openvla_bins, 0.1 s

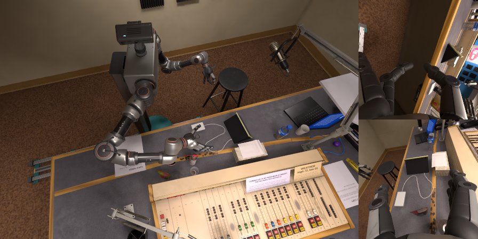R 147 108 1054, 80 -13 59, 37 88 -30, 126, tips 0 -75 145, 23 74 147, 0 74 147, -23 74 147. L 290 -319 1522, 42 85 33, 38 17 -91, 21, tips 0 20 145, 23 -103 129, 0 -18 146, -23 -103 129. Base. Camera 2248, 0 -45 -90

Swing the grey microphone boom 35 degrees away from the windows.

128 128 128 128 128 128 255 128 128 128 128 128 128 128 128 128 128 128 128 128 128 128 128 128 128 43 128 128 128 128 128 128 128 128 128 128 128 128 143 132 129
